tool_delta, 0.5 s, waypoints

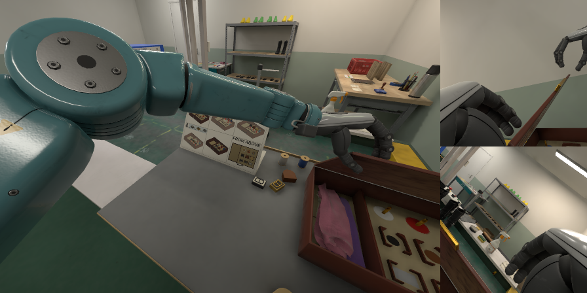R 557 144 34, 7 88 46, 14 -47 87, 34, tips 16 22 124, 21 71 125, 4 71 125. L 301 202 221, 55 73 -41, -83 50 -24, 36, tips 15 -21 125, 21 -73 125, 4 -73 125. Base. Head 0 37. Camera 489, 0 60 80, 100 0 0

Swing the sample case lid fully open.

R500500501500500500499t500501500i500501500m500500500 L498493495499503497498t500498499i500500500m499500500 B500500500 E500500
